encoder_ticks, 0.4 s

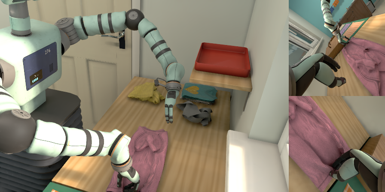R joints 87 53 -103 93 93 -58 73, 502 -184 27, -42 -6 -91, 90 12 -42, 13, tips 13 27 104, 18 52 105, 4 52 105. L joints 107 45 -130 74 9 41 57, 591 113 130, 13 -17 -98, -11 98 -19, 28, tips 12 -19 105, 17 -59 105, 3 -59 105. Torso joints 228. Base. Camera 719 -689 723, -24 82 -52, 95 30 2
3043,2651,877,3109,3101,1386,2882,13,13,27,104,18,52,105,4,52,105,3266,2565,572,2888,2146,2512,2696,28,12,-19,105,17,-59,105,3,-59,105,228,0,0,2048

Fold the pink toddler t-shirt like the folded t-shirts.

3029,2667,881,3137,2965,1435,2951,21,13,23,104,18,57,105,4,57,105,3248,2586,580,2881,2135,2543,2668,29,13,-19,105,17,-59,105,3,-60,105,228,0,0,2048
